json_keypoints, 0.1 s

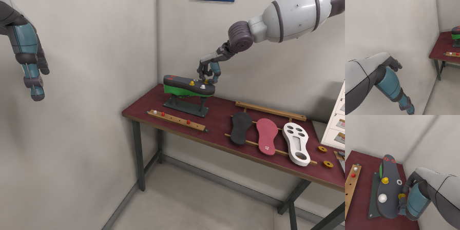R 661 -357 160, -1 -2 -100, 100 6 -1, 7, tips 24 38 133, 26 78 136, 9 54 90. L 537 269 336, 0 0 -100, -100 0 0, 119, tips 21 13 152, 30 -130 154, 6 -130 154. Base. Camera 86 195 497, 69 -43 -58, -50 -86 4
{"right": {"points": [662.3, -354.2, 280.4, 647.2, -357.6, 160.7, 674.2, -355.9, 160.3], "thumb": [24.0, 38.4, 133.2], "index": [26.1, 78.0, 135.9], "middle": [8.9, 53.8, 90.4]}, "left": {"points": [536.7, 269.3, 456.1, 467.2, 269.2, 336.1, 606.2, 269.2, 336.1], "thumb": [21.4, 13.5, 151.9], "index": [29.9, -129.6, 153.6], "middle": [5.8, -130.1, 154.5]}, "base": [0.0, 0.0, 0.000]}

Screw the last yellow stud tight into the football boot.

{"right": {"points": [663.1, -354.5, 280.5, 648.6, -359.4, 160.7, 674.4, -351.3, 160.3], "thumb": [24.1, 38.7, 133.2], "index": [25.8, 78.0, 135.8], "middle": [8.9, 54.2, 92.2]}, "left": {"points": [537.2, 269.5, 455.8, 467.6, 269.5, 335.8, 606.6, 269.6, 335.8]}, "base": [0.1, 0.1, 0.000]}
